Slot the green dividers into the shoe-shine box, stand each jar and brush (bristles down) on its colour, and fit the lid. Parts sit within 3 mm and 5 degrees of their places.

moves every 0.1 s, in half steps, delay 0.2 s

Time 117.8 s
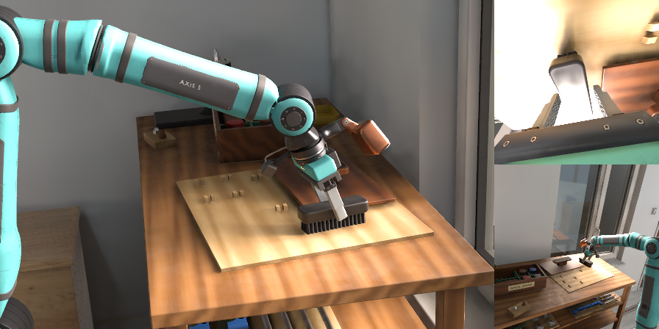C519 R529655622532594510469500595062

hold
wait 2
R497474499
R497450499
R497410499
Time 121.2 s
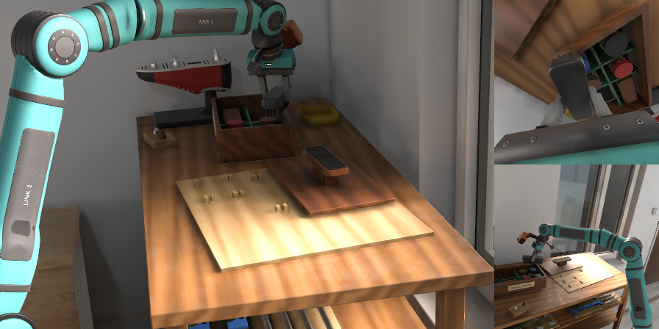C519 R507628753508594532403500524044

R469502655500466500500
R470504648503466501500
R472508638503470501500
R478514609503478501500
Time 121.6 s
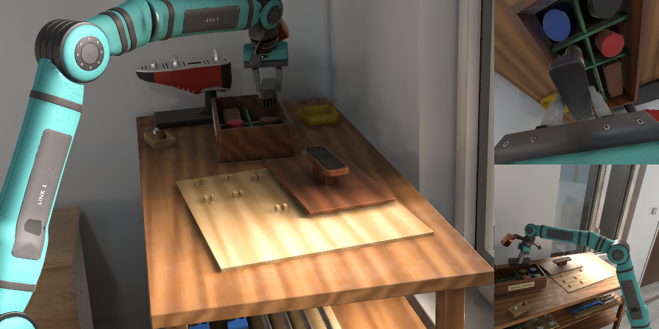C519 R503629777502595533400500506044

R483518579503486501500
R491516545
hold
hold
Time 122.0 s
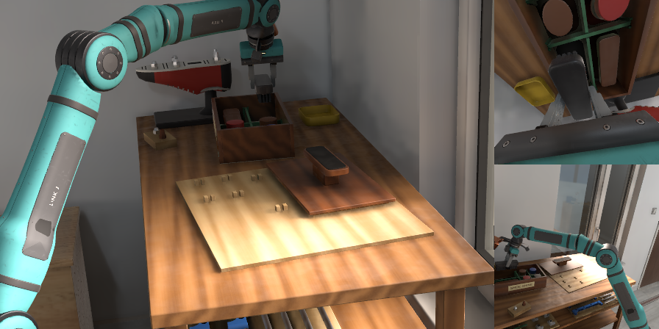C519 R500631794498594533400500494044

R499498498500500500500
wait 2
R499496498
hold
R501494497
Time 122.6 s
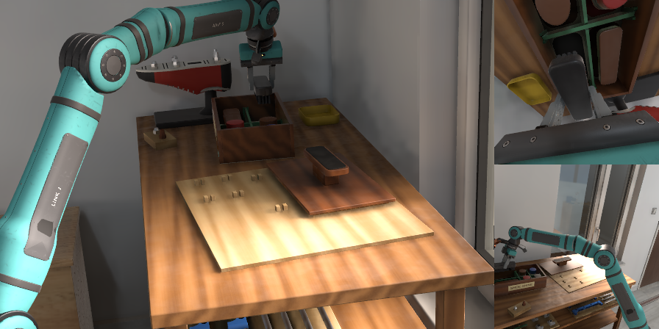C519 R500633796498594534400500493044

R502494495
hold
hold
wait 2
R499518498
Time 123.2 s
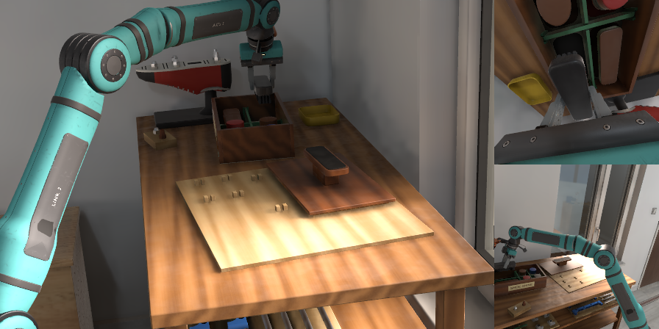C519 R500632796498594534400500493044

R498538496
R498560496
R498572496
R500576496
R501576497
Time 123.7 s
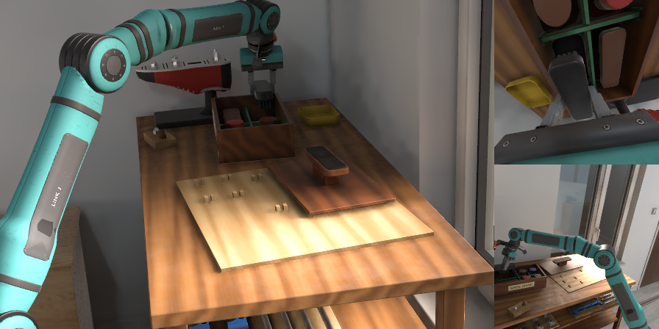C519 R500638796498594534400500493044

R501564497
R499552498
R499536498502500499500
R498524496
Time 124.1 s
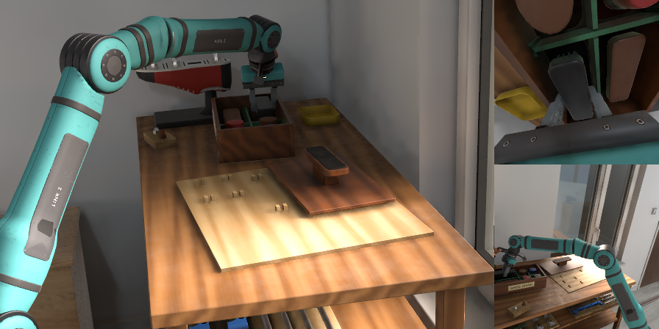C519 R500650796498594534400500493044

hold
hold
hold
hold
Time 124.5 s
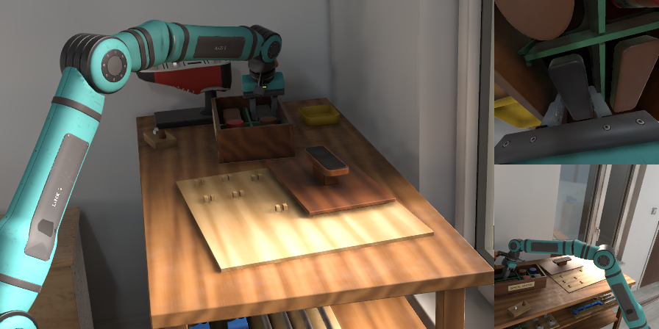C519 R500654795498594534400500493044

R499498498500500500510
R499498498500500500504
hold
hold
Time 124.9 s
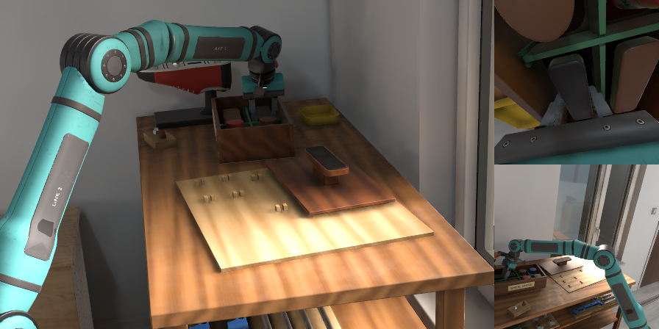C519 R500654795498594534400500493052

hold
hold
R501496497
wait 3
R499474498
R499448498
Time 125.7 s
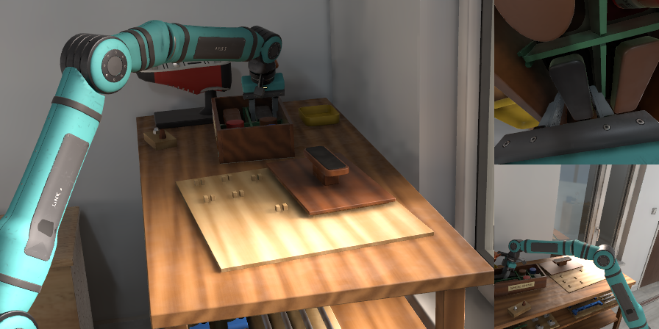C519 R500654795498594534400500493048

R499412498
R501392493
R507394468500498500500
R516412437
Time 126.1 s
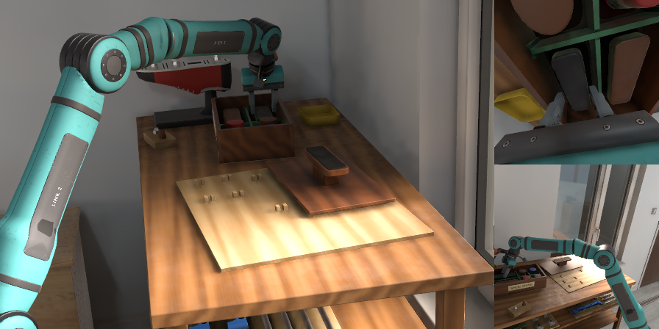C519 R500645795498594534400500493048

R528440397500496500500
R536460369500494500500
R541476351500494500500
R542488344500494500500
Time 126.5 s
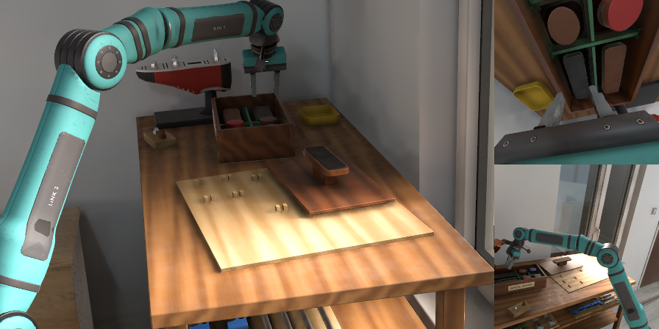C519 R503634784497594534400500491048

R541492342500494500500
R541496342500494500500
R543496341498494501500
R543498341498494501500
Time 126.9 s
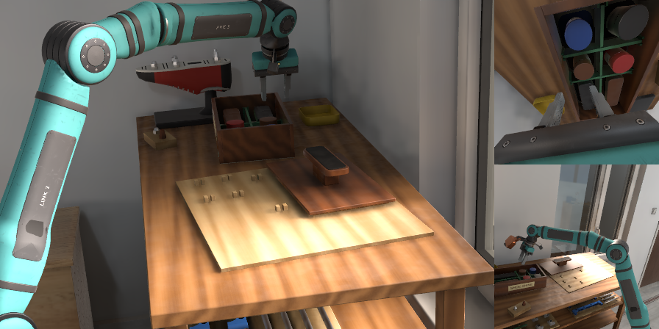C519 R509633760496594534401500488048

R541498342498494501500
R541498342498492501500
R541496342
R541498342497494499500
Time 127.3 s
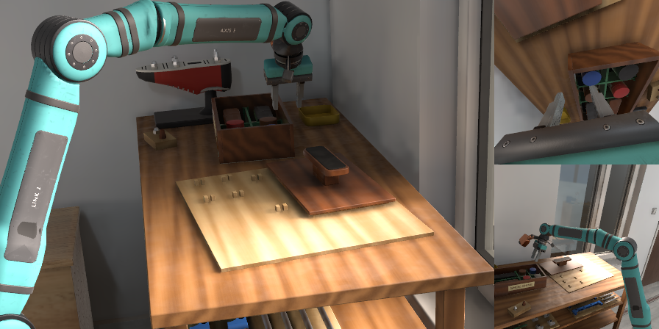C519 R516633737495594534401500485048

R542498344499494498500
R542498344499494498500
R542498344500492500500
R540500345498494501500
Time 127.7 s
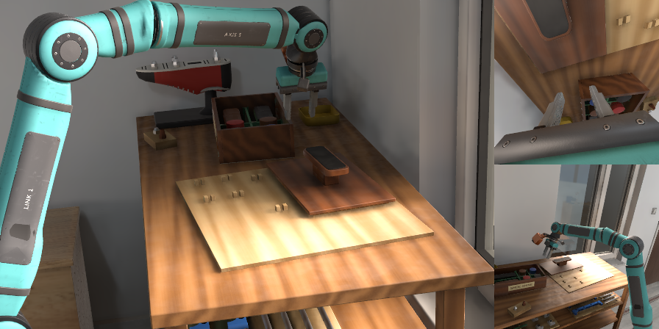C519 R522633713494594534402500481048

R538502350498494501500
R536508360497494499500
R529514386
R521520416
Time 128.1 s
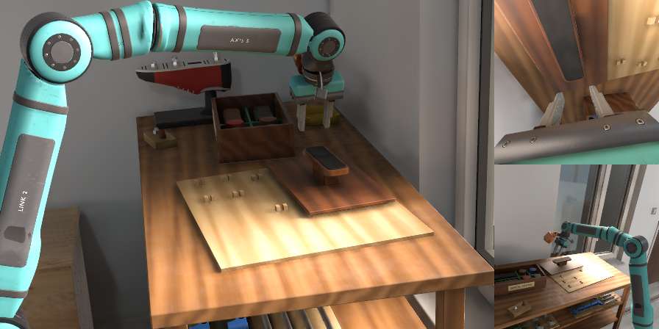C519 R528633690492594533402500478048

R511516450
hold
hold
hold
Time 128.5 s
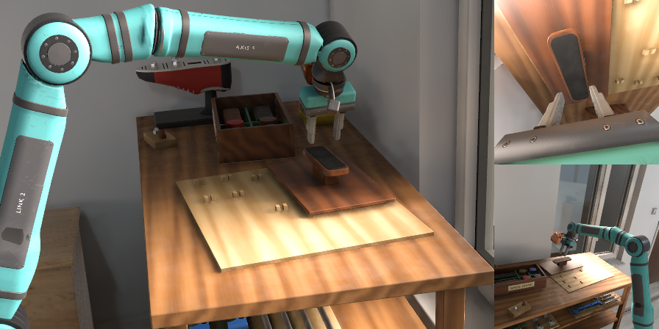C519 R530636679492594533403500477048

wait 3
R496496502
R495498504
hold
R496498502
hold
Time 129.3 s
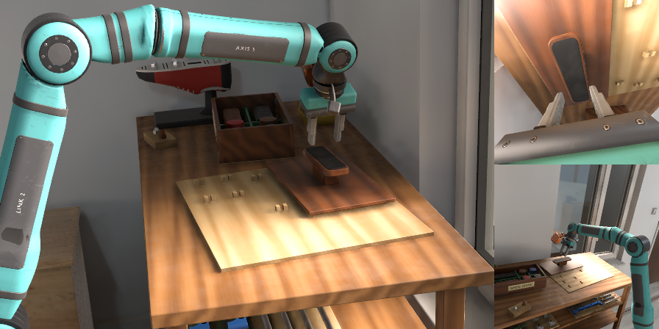C519 R530636679492594533403500477048

hold
R497522499500500500528
R498546501
R498568501
R498572501
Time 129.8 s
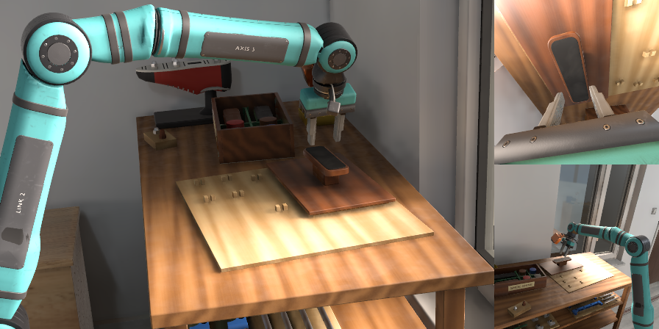C519 R530637679492594533403500477063

R497560499
R496544500
R497524499
hold
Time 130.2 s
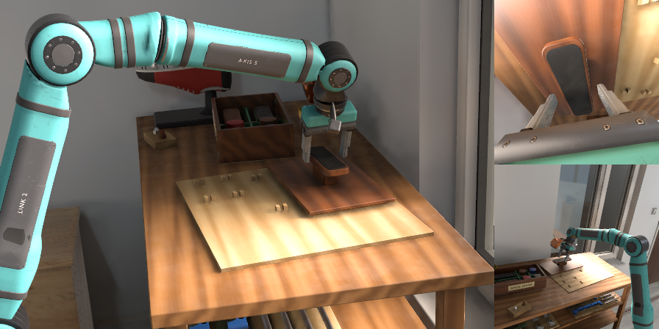C519 R530648679492594533403500477076

R498502501
hold
hold
R497498499500500500469
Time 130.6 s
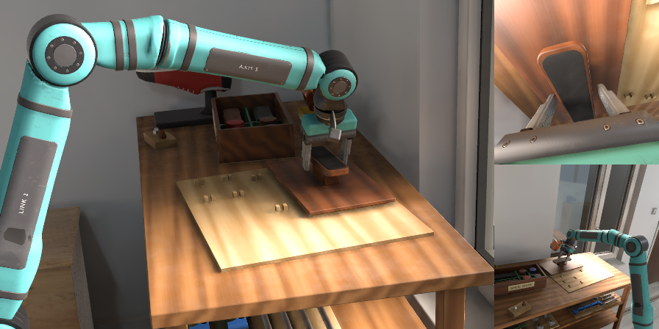C519 R530651679492594533403500477076

hold
hold
hold
hold
hold
